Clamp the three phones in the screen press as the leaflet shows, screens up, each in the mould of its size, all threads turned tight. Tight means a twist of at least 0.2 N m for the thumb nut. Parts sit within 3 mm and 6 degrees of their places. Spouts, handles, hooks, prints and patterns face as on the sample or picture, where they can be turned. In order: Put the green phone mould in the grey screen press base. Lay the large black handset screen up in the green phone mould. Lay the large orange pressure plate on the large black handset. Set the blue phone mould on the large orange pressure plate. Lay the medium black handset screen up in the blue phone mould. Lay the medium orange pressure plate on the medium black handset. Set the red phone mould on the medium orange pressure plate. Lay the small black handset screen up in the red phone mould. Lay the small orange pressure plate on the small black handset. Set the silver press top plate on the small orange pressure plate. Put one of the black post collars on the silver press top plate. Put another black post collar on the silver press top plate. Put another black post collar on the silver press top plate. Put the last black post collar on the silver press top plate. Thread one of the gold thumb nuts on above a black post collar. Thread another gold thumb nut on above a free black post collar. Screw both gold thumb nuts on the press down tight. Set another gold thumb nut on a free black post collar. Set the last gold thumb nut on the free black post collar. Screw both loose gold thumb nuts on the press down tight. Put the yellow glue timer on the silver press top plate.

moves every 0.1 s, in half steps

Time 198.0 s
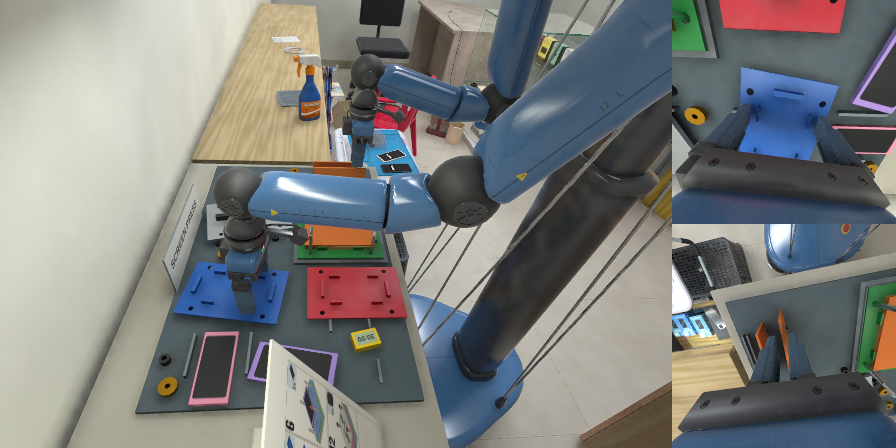C542 R520623447500600500507500400018e600577448 L468637352500600500491500400090e547566345

L500514500
hold
hold
L500500500500500500476
hold
hold
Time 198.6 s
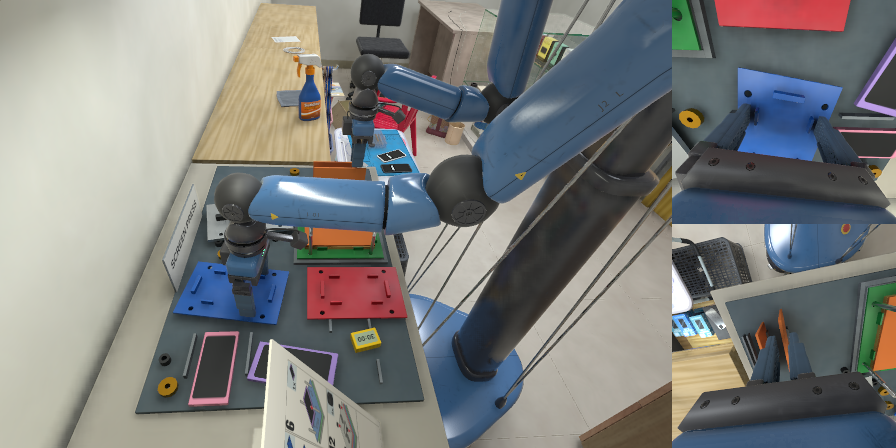C542 R521623447500600500507500400018e600577448 L468639352500600500491500400090e547566345

hold
hold
hold
hold
hold
L500486500
